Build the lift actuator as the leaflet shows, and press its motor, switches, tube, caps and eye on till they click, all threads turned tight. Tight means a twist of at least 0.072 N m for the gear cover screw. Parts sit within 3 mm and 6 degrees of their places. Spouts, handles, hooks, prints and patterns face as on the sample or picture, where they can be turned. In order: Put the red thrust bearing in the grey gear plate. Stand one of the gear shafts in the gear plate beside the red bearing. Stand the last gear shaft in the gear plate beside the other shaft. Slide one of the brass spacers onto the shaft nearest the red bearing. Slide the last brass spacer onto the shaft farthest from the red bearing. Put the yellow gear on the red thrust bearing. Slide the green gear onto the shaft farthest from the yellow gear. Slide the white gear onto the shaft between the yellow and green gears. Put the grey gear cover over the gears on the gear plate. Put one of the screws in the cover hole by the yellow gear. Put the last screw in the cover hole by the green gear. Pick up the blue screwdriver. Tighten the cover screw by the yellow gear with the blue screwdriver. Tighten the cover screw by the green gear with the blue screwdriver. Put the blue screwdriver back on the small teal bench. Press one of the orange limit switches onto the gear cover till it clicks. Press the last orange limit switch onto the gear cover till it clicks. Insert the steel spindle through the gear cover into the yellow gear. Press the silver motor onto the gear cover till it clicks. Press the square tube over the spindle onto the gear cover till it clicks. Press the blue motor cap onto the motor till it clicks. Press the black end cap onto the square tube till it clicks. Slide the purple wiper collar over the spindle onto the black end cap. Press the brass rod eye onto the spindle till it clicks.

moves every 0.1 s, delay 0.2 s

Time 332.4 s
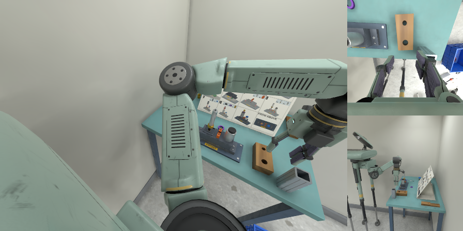C543 R589583299499600500587501450054e503538328

R521505479e528505500
R515505485499499499500e524513503
R508503492e513513504
hold
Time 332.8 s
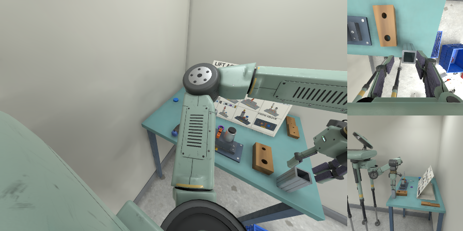C543 R599586288499600500588501452054e519538328

hold
hold
hold
hold
hold
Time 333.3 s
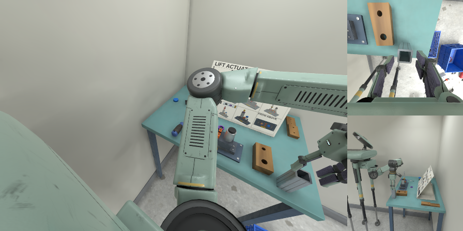C543 R601586287500600500588500452054e522542329

hold
R500509501500504500500
R500519501500507500500
R500526501500506500500
R500526501500504500500
R500523500
